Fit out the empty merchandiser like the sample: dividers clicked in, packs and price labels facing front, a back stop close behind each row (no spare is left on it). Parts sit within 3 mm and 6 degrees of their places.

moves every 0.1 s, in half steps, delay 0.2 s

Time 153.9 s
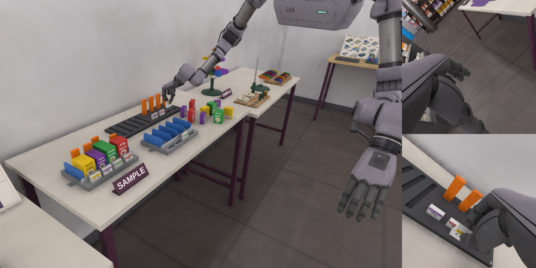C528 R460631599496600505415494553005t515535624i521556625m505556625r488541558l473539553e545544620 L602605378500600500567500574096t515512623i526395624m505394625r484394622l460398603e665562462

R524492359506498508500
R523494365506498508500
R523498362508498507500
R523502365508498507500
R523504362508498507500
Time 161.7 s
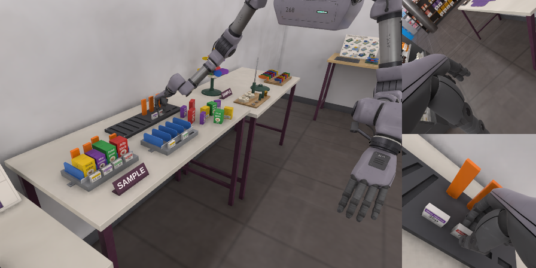C528 R448649608500600500415500553015t515532625i522562626m505563625r489540566l473538560e535553602 L602605378500600500567500574096t515512623i526395624m505394625r484394622l460398603e665562462

Rt500501499i500499499m500495500
Rt501508497i500496498m500498499
Rt502519493i499491496m500494496r500500498l500500498
Rt504528488i499486495m500490494r500500497
Rt504528488m500488494l500500497
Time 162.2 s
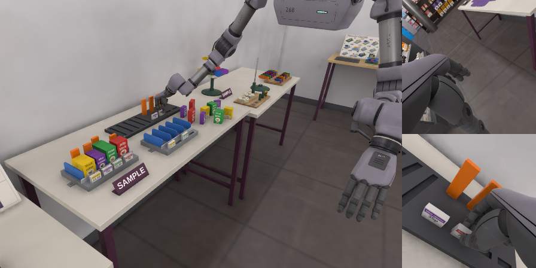C528 R448649608500600500415500553007t515535625i521557625m505557626r489540566l473538559e535553602 L602605378500600500567500574096t515512623i526395624m505394625r484394622l460398603e665562462

R498496501i499485494r500500497
R498474501r500500497l500500498
R504450495l500500498
R526436468504500502500r500500497l500500498
R552436433505498504500
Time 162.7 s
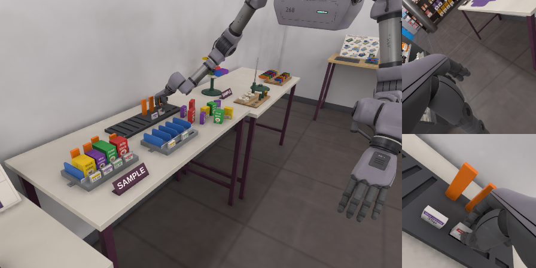C528 R448646608499600500416499554005t515537624i521557626m505557625r489540561l473538556e535552604 L602605378500600500567500574096t515512623i526395624m505394625r484394622l460398603e665562462

R574444406508498507500r500501497l500501498
R581456398509498508500
R585464393509498508500
R583472394510498507500r500501499l500501498
R584480392510498507500
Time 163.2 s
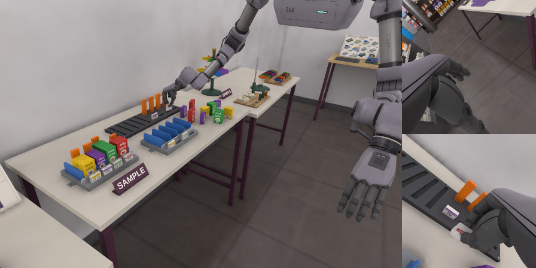C528 R461632591494600506415492552005t515537624i521557626m505557625r488541557l473538553e548550615 L602605378500600500567500574096t515512623i526395624m505394625r484394622l460398603e665562462

R585486390509498508500
R587496389510498510500
R585510390510498510500
R572538406508498507500
R557558427506496505500
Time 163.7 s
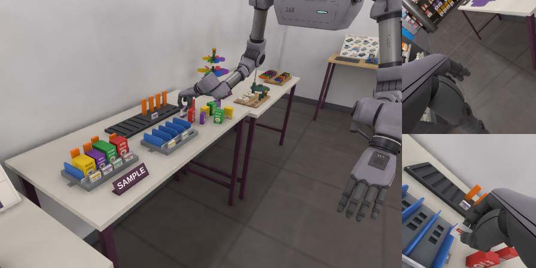C528 R486627560485598516416479550005t515537624i521557626m505557625r488542557l472539551e572563594 L602605378500600500567500574096t515512623i526395624m505394625r484394622l460398603e665562462

R533560457
R512548486
R500538500
R498534501
R500520500
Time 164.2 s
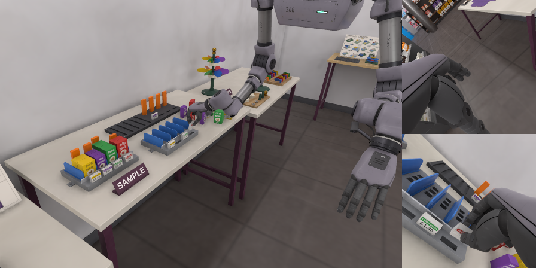C528 R496638548482596520416474547005t515537624i521557626m505557625r488542557l472539551e581566576 L602605378500600500567500574096t515512623i526395624m505394625r484394622l460398603e665562462

R500506500
hold
hold
R502506499500502503500
R506512498498504507500
R503514498499504506500
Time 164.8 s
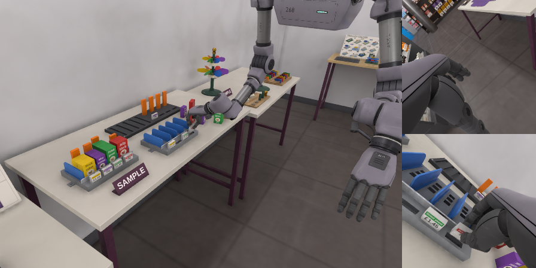C528 R495643548482596520416475547005t515537624i521557626m505557625r488542557l472539551e580566575 L602605378500600500567500574096t515512623i526395624m505394625r484394622l460398603e665562462

R502512499
R496504498
R498502497498500501500
R502502499494500505500
R504502502488500507500
